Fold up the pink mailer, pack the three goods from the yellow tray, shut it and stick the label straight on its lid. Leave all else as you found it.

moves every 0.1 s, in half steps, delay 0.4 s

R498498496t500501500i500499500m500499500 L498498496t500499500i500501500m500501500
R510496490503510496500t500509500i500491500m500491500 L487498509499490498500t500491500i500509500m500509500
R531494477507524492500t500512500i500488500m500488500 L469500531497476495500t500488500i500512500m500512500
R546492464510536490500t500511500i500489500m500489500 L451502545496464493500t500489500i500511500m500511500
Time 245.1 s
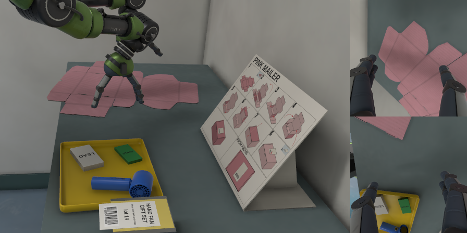C525 R466623528500600500588500548126t500425646i512574647m488574647e430541470 L478610589542588523423548458126t500575645i512426647m488426647e392547542

R551492456512542489500t500510499i500490499m500490499 L443502549496458493500t500489500i500510500m500510500
R548490451511544487500t500504500i500498500m500498500 L439500547495456491500t500496501i500503501m500503501
R547492447511544487500t500514501i500490501m500490501 L437502543495456491500t500486501i500510501m500510501
R541492446512544489500t500503500i500498500m500498500 L435502540495456491500t500499500i500501500m500501500
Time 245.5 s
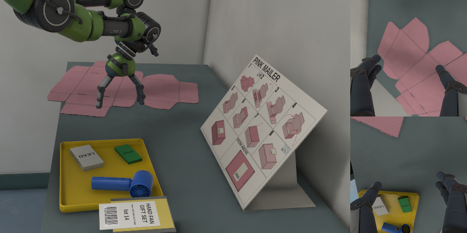C525 R469622526503600502592497540112t500435646i512564647m488564647e430544467 L475610592541587525427548452112t500565646i512436647m488436647e391548543

R539494442513544491500t500512501i500490501m500490501 L434504538494456494500t500490500i500508500m500508500
R537494441513544491500t500496499i500502499m500502499 L430504535494456494500t500503499i500499499m500499499
R533494439511544492500 L431504533494456494500t500494500i500504500m500504500
R528496439512544493500i500504499m500504499 L430506527492456493500t500505499i500497499m500497499
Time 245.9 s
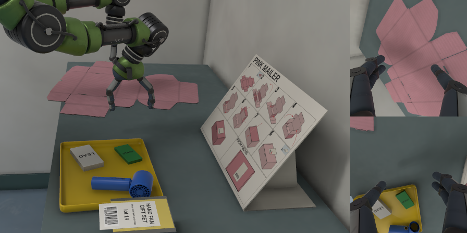C525 R479621517512599507599487511090t500447646i512554647m488554647e428554454 L464611602538586534448550431090t500553647i512445648m488445648e381554544

R523496437512544493500 L429506525492456493500
R519498435513546495500 L428506523492456493500
R515498435513546495500 L428506519492456493500
R512500434514546497500 L427506517490456494500
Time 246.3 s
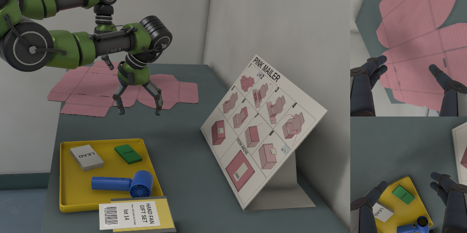C525 R484620508519598510598483487092t500445646i512554647m488554647e425559446 L453612607532586539467549419087t500552646i512447647m488447647e375557544

R508500434514544497500 L427508512490458494500
R505502434514544497500 L428508510490458494500
R500502434514544497500 L429508507490458494500
R499502448512534498500 L428508502488456495500
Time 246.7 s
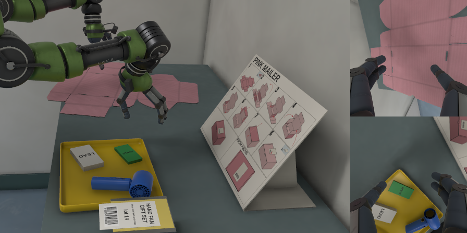C525 R488620496525596512588482456095t500444645i512555647m488555647e417565433 L439613612523588542495544411094t500556646i512445646m488445646e366561543

R497500470508520498500 L428508498487456493500
L431510494487456493500
L430512493487458493500
L433510491485458494500
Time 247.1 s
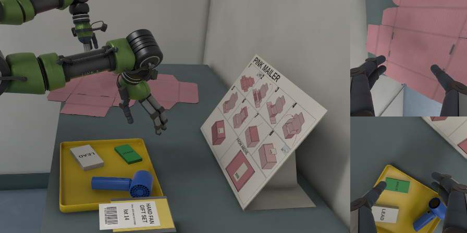C525 R489620486529595513575486436095t500444645i512555647m488555647e411568427 L428615614517589541517539409095t500556646i512444646m488444646e361564541

L434510488485458494500
L434510483485458494500
L437510480485458492500
L439508476485460492500
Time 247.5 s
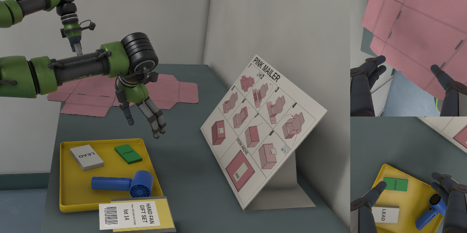C525 R489620483531594514571487431095t500444645i512555647m488555647e407569424 L416617613510592538542531414095t500556646i512444646m488444646e354567537

L441508475485460492500
L455506479487468493500
L473504487
L490500494497492499500
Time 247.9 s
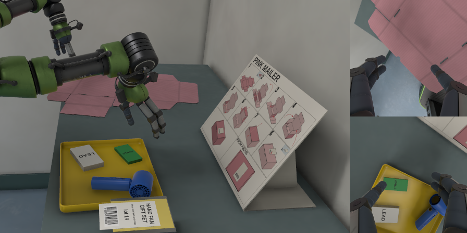C525 R489620483531594513571487431095t500444645i512555647m488555647e407569424 L403619610504595529566519427095t500556646i512444646m488444646e347569531

hold
L499498498
hold
hold
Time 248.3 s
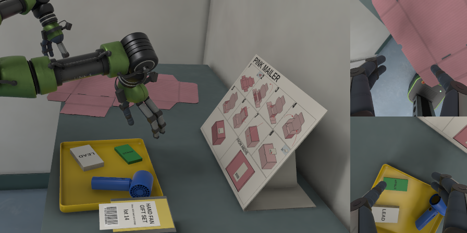C525 R489620483531594513571487431095t500444645i512555647m488555647e407569424 L397620607503597524576513436095t500556646i512444646m488444646e344570528

R498498496
L496498497
R498498496
R498498496
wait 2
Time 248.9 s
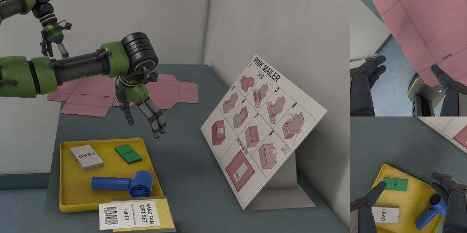C525 R489620483531594513571487431095t500444645i512555647m488555647e407569424 L397620607503597524576514437095t500556646i512444646m488444646e344570528

hold
B500502499
B502509498
B504518496
B505527493
B506535491
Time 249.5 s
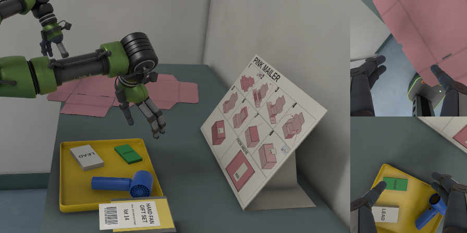C525 R489620483531594513571487431095t500444645i512555647m488555647e407570424 L397620607503597524576514436095t500556646i512444646m488444646e344570527

B508543490
B510549488
B511554486
B511558485
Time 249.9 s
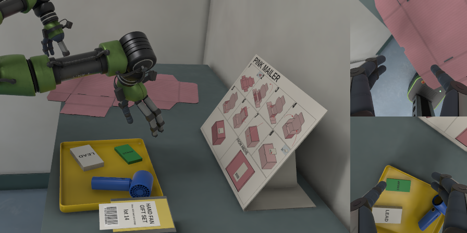C525 R487620489531594513570487430095t500444645i512555647m488555647e403569434 L397620614503597525575514435095t500556646i512444646m488444646e342570538

B512561485
B512563485
B512564484
L497498499 B512563484
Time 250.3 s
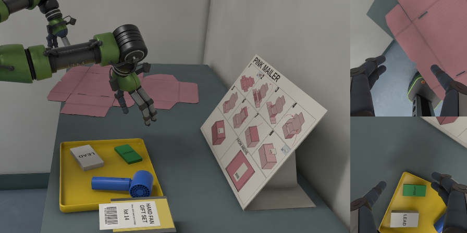C525 R481620505531594512567487427095t500444645i512555647m488555647e396569454 L396620634504597524572514432095t500556646i512444646m488444646e338570561

B512560485
B511557486
B510553487
B509547488
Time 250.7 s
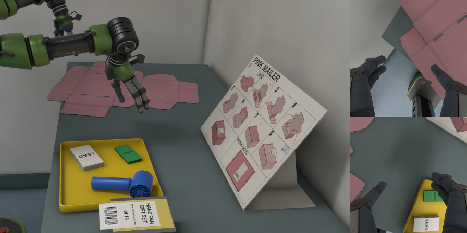C525 R475620526532594510564487424095t500444645i512555647m488555647e387570478 L397620658505597524569514429095t500556646i512444646m488444646e335570588

B508540490
B506533492
B505525494
B503516496
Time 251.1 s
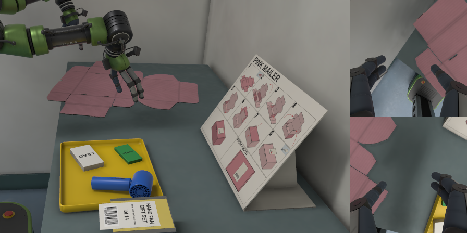C525 R471620542532594509561486422095t500444645i512555647m488555647e383570495 L398620678506597524566514427095t500556646i512444646m488444646e334570606

B501507498
hold
hold
hold
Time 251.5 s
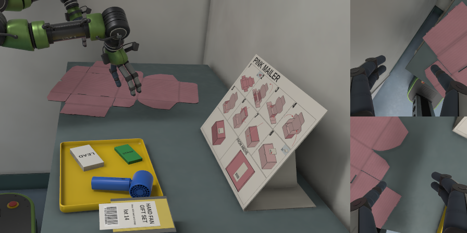C525 R469620554533594508559486420095t500444645i512555647m488555647e379570508 L399620691507597523565514425095t500556646i512444646m488444646e333570620

hold
hold
R495536503 L505538493
R490574503 L511574483
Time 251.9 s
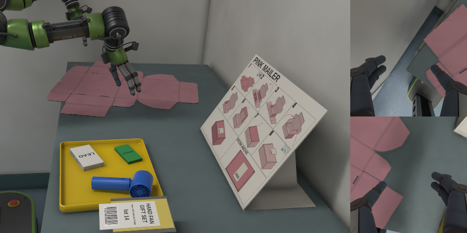C525 R469620554533594508559487420095t500444645i512555647m488555647e379570510 L399620691507597524564514425095t500556646i512444646m488444646e333570622

R488600502 L513598474
R488596502 L513596474
R490578503 L510580481
R489556506 L508558486
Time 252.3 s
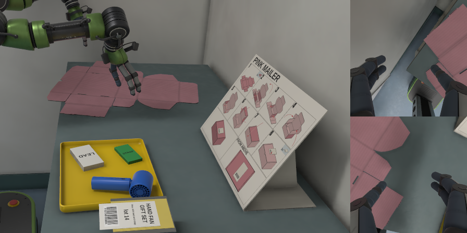C525 R469621555533594508559487420095t500444645i512555647m488555647e379570510 L399621692507597524564514425095t500556646i512444646m488444646e333570622

R489530508 L508532489
R487512509 L509512488
R485502510 L510504485
R487502509 L508504482
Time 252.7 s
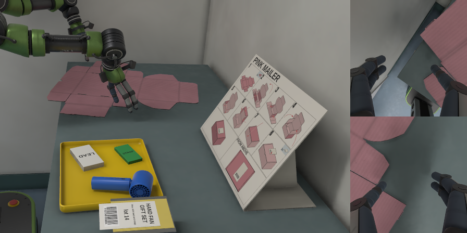C525 R467638555532594508559487420095t500444645i512555647m488555647e378570510 L402638688507597523564514425095t500556646i512444646m488444646e333570621

R499502503 L501502477500504500500t500503500
R514502492 L493502470500508500500
R528502485t500498500 L485502460500512500500
R539500479 L479502448501514502500t500505499
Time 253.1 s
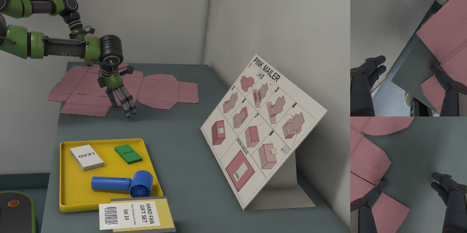C525 R465642557533594508559487420094t500444645i512555647m488555647e377570510 L404642686507597523564513425093t500554646i512444646m488444646e334570621

R546500475 L475504436499518503500t500507499
R551500472 L472504427499520503500t500509499
R552500474 L471504422499522503500t500510499
R553500476 L471504418499524503500t500511498
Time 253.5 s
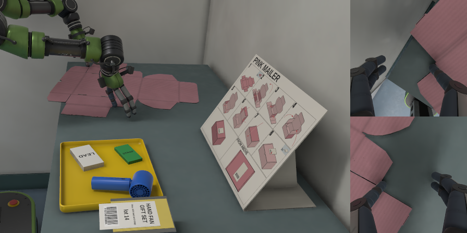C525 R467642557532594509559487420095t500443645i512555647m488555647e379569511 L403642683509597523562513423090t500552646i512444646m488444646e332571619

R551500477 L473504417499524503500t500512498
R548500479 L473504417499522503500t500513498
R542502482 L477502419498522501500
R540502485 L480502425500520500500t500513498
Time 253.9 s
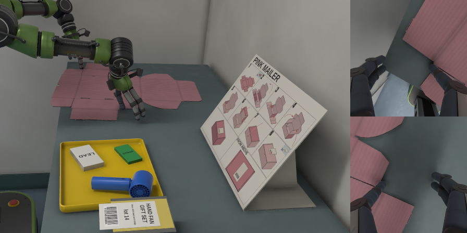C525 R476642552532594509559487420095t500443645i512555647m488555647e388567512 L399642671511597523553513416090t500552646i512444646m488444646e324572610

R532500487 L484504436500518500500
R527500490 L487502446501514502500t500513498
L492504464
R507498496 L493502479
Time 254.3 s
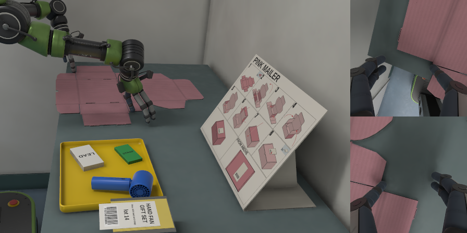C525 R484642549532594509559487420094t500444645i512555647m488555647e396564512 L395642658514597521542513410092t500554646i512444646m488444646e317572603

R507488496t500498500 L491490491
R507472496t500499500i500499500m500499500 L486474496t500506499i500501500m500501500
R487448505501502497500t500499500 L499446494500502500500t500494501i500504501m500504501
R458432516503504496500t500504500i500496500m500496500 L516428487t500483502i500509501m500509501
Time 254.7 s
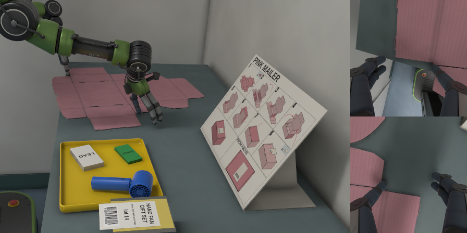C525 R488642547532594509559487420094t500444646i512555647m488555647e400562512 L394642651515597520535514407095t500557646i512444646m488444646e314571600

R420444532505504497500t500506500i500495500m500495500 L534436475497504499500t500475501i500515501m500515501
R394466544507506496500t500502500i500497500m500497500 L546456468497504499500t500497499i500503499m500503499
R377488551509506495500t500501500i500498500m500498500 L556474465496506500500t500500499i500501499m500501499
R372496554509508495500t500508500i500493500m500493500 L559480466t500503499i500498499m500498499
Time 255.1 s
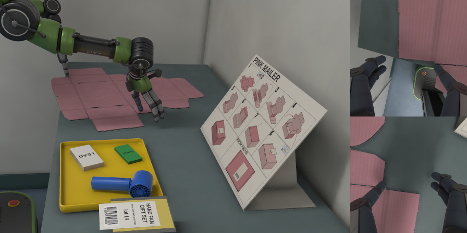C525 R488636547533594508558487420094t500444646i512555647m488555647e395564511 L393636650515597520534514407096t500560646i512446647m488446647e313571600

R372498554509508495500t500503500i500496500m500496500 L560484463497506499500
R374496553511508494500t500504500i500495500m500495500 L560484463496504497500t500496500i500503500m500503500
R374496553510508493500t500502500i500498500m500498500 L557484462496506497500t500495500i500504500m500504500
R374496553511506494500t500509500i500493500m500493500 L557482462t500497500
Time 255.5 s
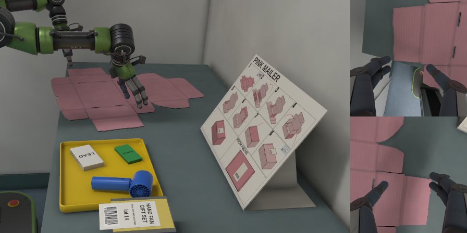C525 R473631554535593510556488418087t500447646i512551647m488551647e381569510 L400629645516597518532513406077t500548646i512454647m488454647e314571602

R374498553509506495500t500505500i500495500m500495500 L557482462497506499500t500495500i500504500m500504500
R374498553509506495500t500505500i500495500m500495500 L560482463497506499500t500488499i500510500m500510500
R376498552509508495500t500503500 L560484463496506500500t500498500i500502500m500502500
R376496552511508494500t500510499i500493500m500493500 L558484464t500491499i500508499m500508499
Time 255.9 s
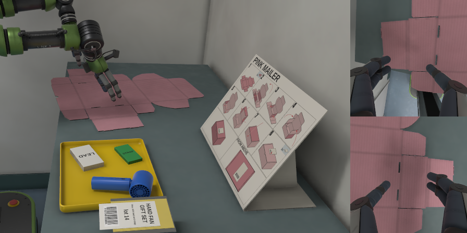C525 R449630565540591513550491414075t500453646i512546647m488546647e356572503 L412626638517597516529510405071t500544645i512456646m488456646e321572607

R373496551511506494500t500501500i500499500m500499500 L558482464496504497500t500500501i500502500m500502500
R373496551511506494500t500509498i500492499m500492499 L557482462496504497500t500494500i500504500m500504500
R373498551511506494500t500502500i500497500m500497500 L557482462496506497500t500499501
R374496553511506494500t500505500i500496500m500496500 L557484462497506499500t500494499i500504500m500504500
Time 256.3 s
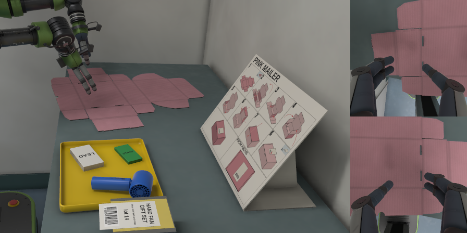C525 R430630573543589515547493412065t500459646i512540647m488540647e348571495 L421624632517598514526509404057t500537645i512462647m488462647e327572610

R374498553511506494500t500512498i500491499m500491499 L560484463497506499500t500498500
R380496551510506497500t500502500i500498500m500498500 L556484465497504499500t500494499i500504500m500504500
R413498536508504498500t500510498i500491499m500491499 L537488475t500488497i500509498m500509498
Rt500495502i500501501m500501501 Lt500501500i500501500m500501500
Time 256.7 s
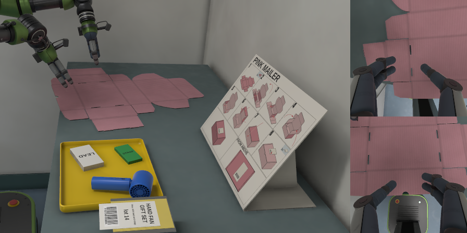C525 R408629583547586518542496409051t500467645i512534646m488534646e346569483 L431621626518598512524507403051t500534645i512466646m488466646e334571612

L503496496
hold
Rt500497500
hold
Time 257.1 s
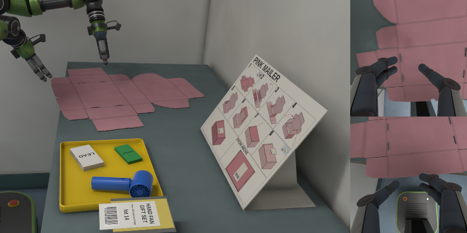C525 R389629591551584520539499408039t500473644i512529646m488529646e355569479 L441618620518598510521506403039t500527644i512471646m488471646e343570613

hold
L500500500
R500500500 L500500500
hold
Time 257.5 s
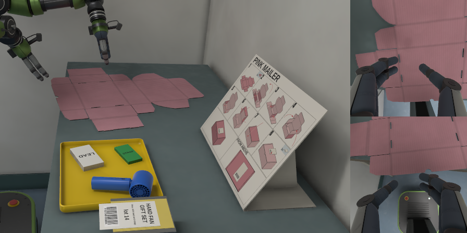C525 R387629592551584521539500408045t500468646i512530647m488530647e356569479 L441618619518598510521506402044t500531645i512470646m488470646e343570613

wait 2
R495538496 L499540498
R493576492 L498582496
R498604492 L495610496
R508608498500498500500 L496608497
